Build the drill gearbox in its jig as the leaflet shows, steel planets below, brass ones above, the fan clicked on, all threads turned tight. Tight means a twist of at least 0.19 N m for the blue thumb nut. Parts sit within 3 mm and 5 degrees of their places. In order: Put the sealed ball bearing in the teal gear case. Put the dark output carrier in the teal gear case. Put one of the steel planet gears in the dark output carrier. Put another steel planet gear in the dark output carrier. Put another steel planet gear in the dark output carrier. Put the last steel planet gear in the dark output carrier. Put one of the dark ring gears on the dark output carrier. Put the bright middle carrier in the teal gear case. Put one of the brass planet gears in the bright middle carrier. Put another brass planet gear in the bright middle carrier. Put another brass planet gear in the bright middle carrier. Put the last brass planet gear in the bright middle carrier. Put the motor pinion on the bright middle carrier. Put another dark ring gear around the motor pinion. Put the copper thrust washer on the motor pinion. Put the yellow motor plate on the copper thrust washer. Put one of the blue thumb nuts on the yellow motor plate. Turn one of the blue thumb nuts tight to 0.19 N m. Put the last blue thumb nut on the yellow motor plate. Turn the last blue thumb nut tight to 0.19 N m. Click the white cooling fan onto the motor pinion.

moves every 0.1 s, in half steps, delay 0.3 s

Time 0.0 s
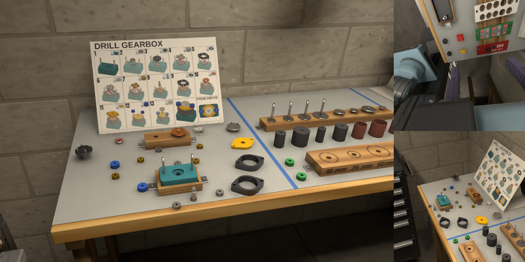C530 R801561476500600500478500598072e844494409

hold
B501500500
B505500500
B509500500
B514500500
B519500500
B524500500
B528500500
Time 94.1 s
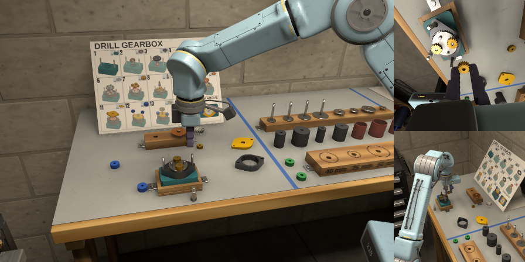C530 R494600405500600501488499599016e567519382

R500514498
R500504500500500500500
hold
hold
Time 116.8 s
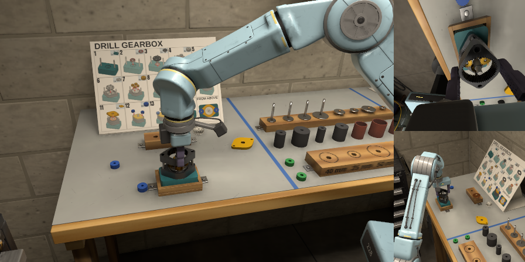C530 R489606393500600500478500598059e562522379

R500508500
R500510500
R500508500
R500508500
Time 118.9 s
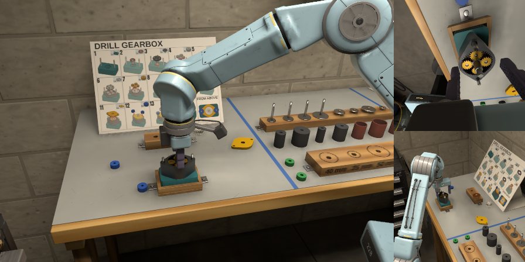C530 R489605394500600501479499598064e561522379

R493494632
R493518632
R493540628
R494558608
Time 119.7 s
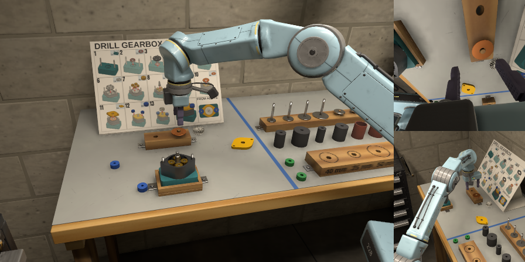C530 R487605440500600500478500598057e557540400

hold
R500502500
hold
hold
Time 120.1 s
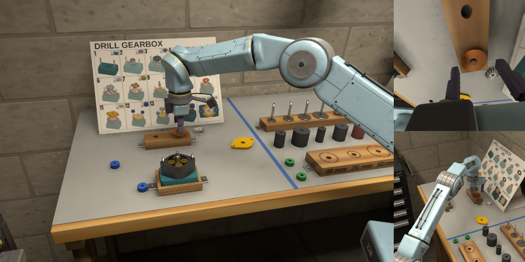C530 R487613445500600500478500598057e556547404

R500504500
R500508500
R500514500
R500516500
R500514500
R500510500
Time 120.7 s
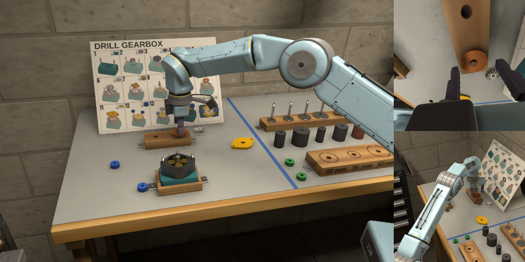C530 R487614445500600501479499598057e555548404

R500504502
hold
R500500502
R498500502500502500460
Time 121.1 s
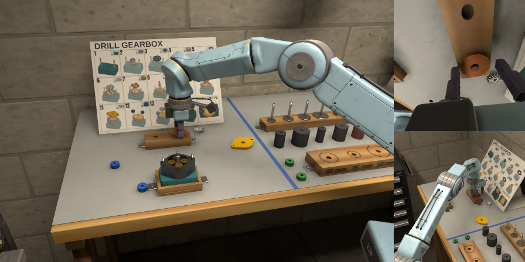C530 R487617445500600500478499598057e555549404

R498500500500502500460
R500500500500500500460
R500498500500498500460
R500500500500500500490
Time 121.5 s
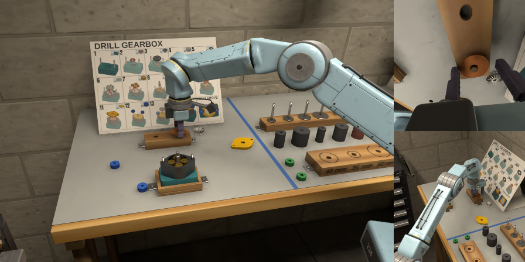C530 R486617445500600500479499598056e555549405

R500500500500500500490
R500500500500500500490
hold
hold
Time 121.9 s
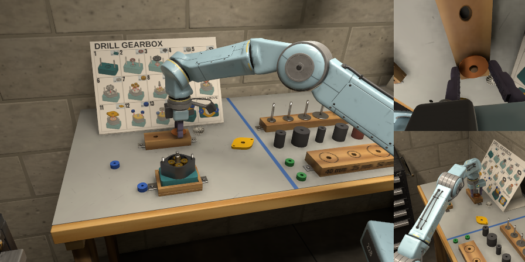C530 R486617445500600500479499598046e555549404

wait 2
R500490500
R500478496
R501464480e511474493
R503456460
R503452434
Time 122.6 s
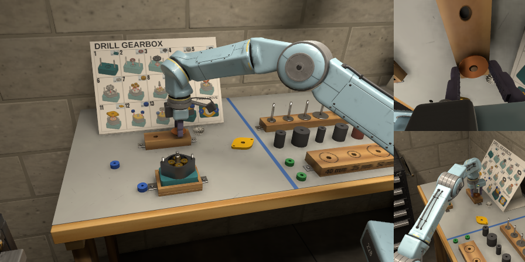C530 R486616445500600500479500598046e555549404

R503454408
R506458392
R506464386
R504470384
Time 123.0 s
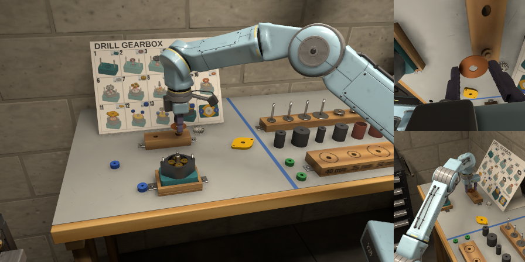C530 R487606434499600501479499598046e558540400

R504478390
R505490406
R503500428
R501508454
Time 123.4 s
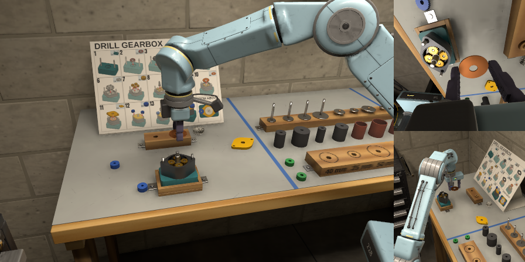C530 R488599409499600501479499598046e562526387

R502512476
R501508492
hold
hold
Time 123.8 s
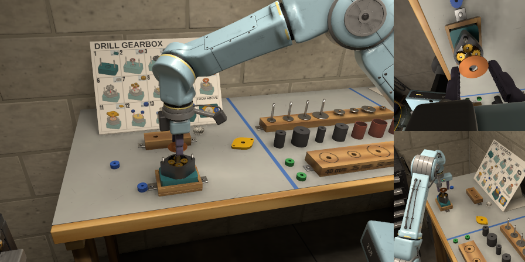C530 R488600395500600501479499598046e563521380

hold
R500502502
R500506502
R498510502
R500510500
R500510500
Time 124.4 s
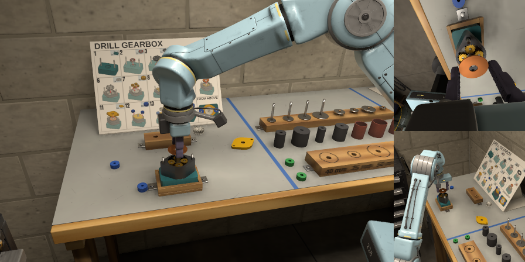C530 R488600395500600500479499598046e563521379

R500510500
R500510500
R500510500
R500510500
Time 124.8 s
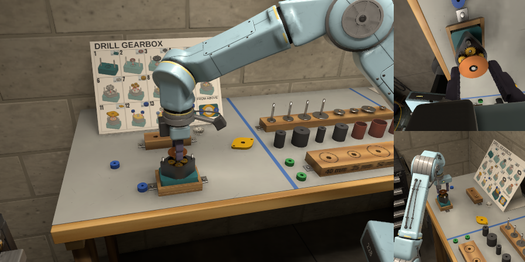C530 R488602395500600500479500598046e562522380

R500510500
R500508500
R500508500
R500510500
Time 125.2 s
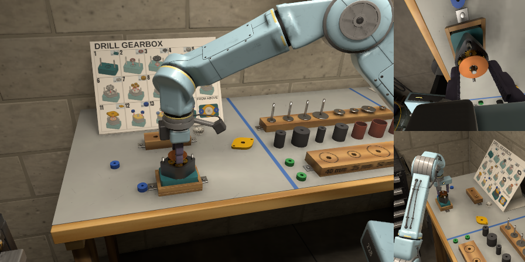C530 R488605395500600500479500598046e562522380

R500510500
R500506500
R500502500
hold
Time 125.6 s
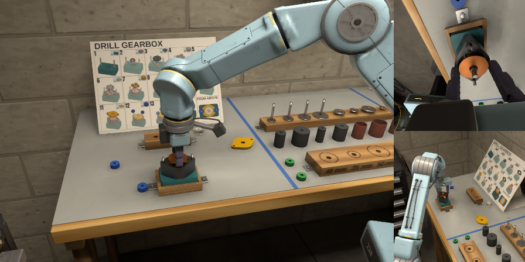C530 R488607395500600500479499598046e561523380

hold
R500500500500500500510
R500500500500500500506
hold
hold
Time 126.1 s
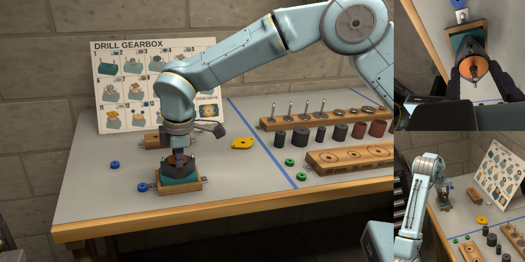C530 R488608395500600500479499598046e561523380

R500500498
hold
hold
hold
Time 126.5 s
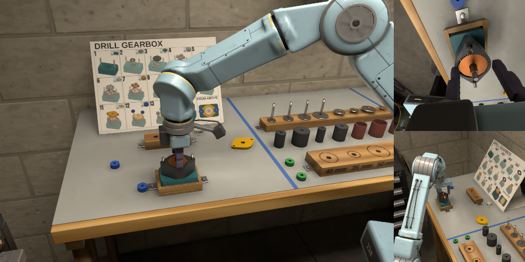C530 R488608395500600500479499598052e561523380

R500492500
R502482500
R511472509500498500518
R528466524500494500500
R551472546500490500500
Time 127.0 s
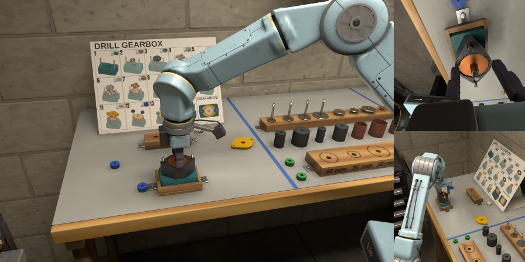C530 R488607395500600500479500598052e561523380

R571490567500486500500
R584510580500484498500
R592524585500482498500
R592532583500480500500e555488550
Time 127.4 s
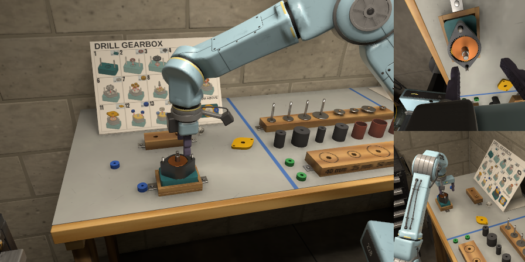C530 R494601400499600501475499597069e567518382

R590538583500482500500
R588544583500484500500
R585546578500484500500
R577546572500484500500
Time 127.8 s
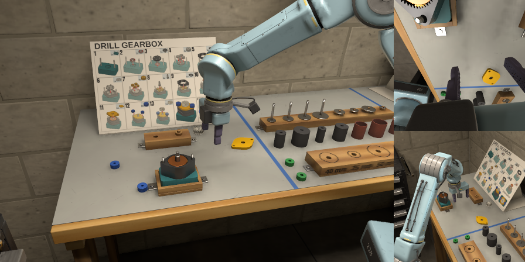C530 R514605418500600501462499592070e579514391

R562542559500488500500
R543532539500492500500
R526522524500494500500
R513514513
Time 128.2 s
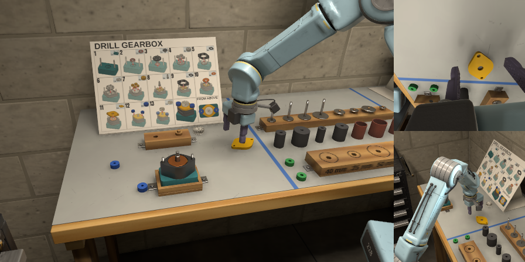C530 R533615435500600500450500587070e588515401

hold
R500502500
hold
hold
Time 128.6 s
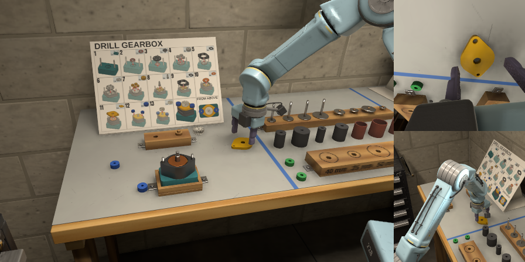C530 R539621441500600500446500584070e591517406

R500504500
R500508500
R500516500
R500520500
R500518500
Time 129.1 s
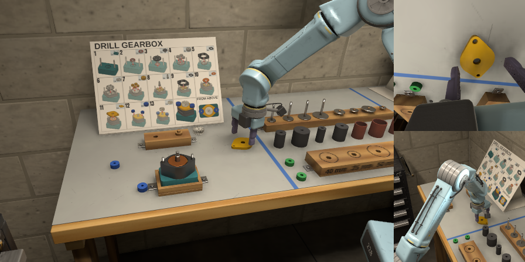C530 R539621441500600500446500584070e591518406

R500512500
R500506502
hold
hold
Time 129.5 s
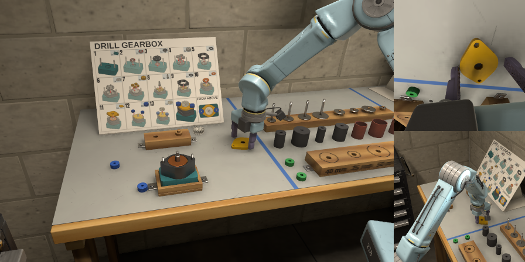C530 R539625441500600500446500584070e589519408

R498498500500500500460
R498500500500500500460
R500500500500500500460
R500500500500500500460
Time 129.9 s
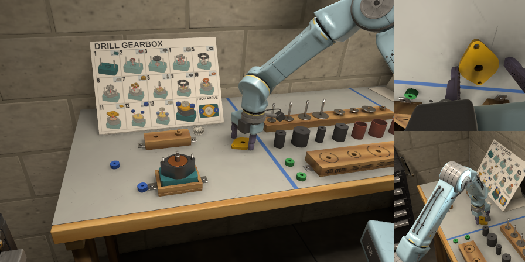C530 R539626442500600500446500584070e589520408

R500500500500500500490
R500500500500500500490
R500500500500500500490
hold
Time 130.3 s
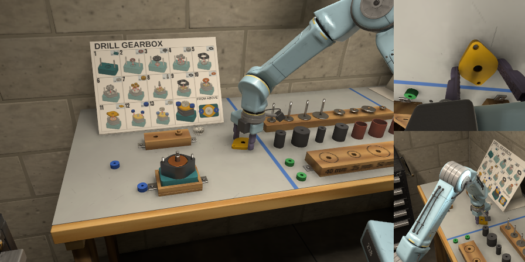C530 R539626442500600500446500584058e589520408

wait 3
R498488498
R496474496
R485458485500504500500
R470444470500506500500
R447436450500510500500
R431436433500514500500
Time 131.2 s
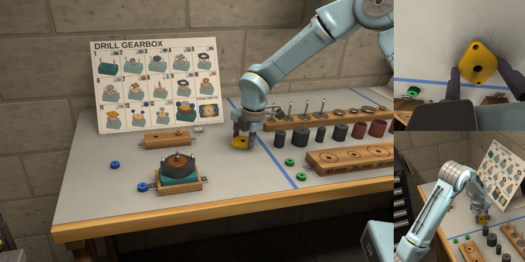C530 R539623441500600500446500584058e590519407

R420444420500516498500
R414452416500516498500
R410460415500516500500
R408466411500518500500
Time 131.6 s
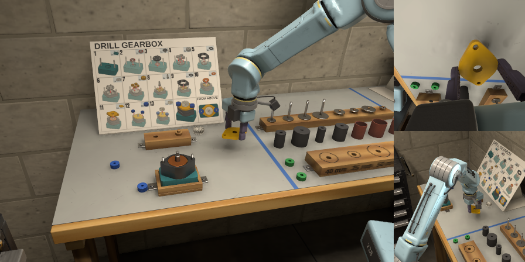C530 R528610431500600500453500588058e587514398

R410474411500518500500
R414482416500518500500
R425490428500514502500
R440500442500510502500
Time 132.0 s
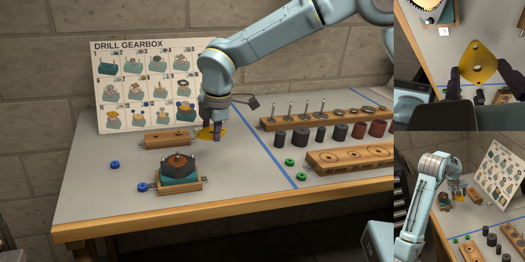C530 R508600412501600501465500594058e577514387

R461508463500508500500
R479512480
R492508493500502500500
hold
